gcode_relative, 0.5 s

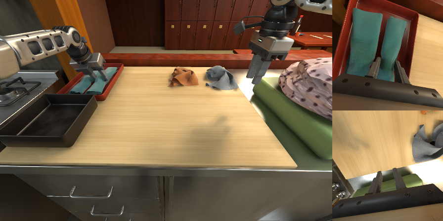R 531 -275 115, 0 0 -100, 100 -3 0, 30. L 705 293 25, 44 -9 -90, -3 -100 9, 38. Base. Head 0 40. Camera 125 0 317, 77 0 -64, 0 -100 0

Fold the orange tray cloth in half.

T2 G91 G1 X-9.0 Y-0.6 Z32.0 A1.5 B0.0 C0.0 S37.9
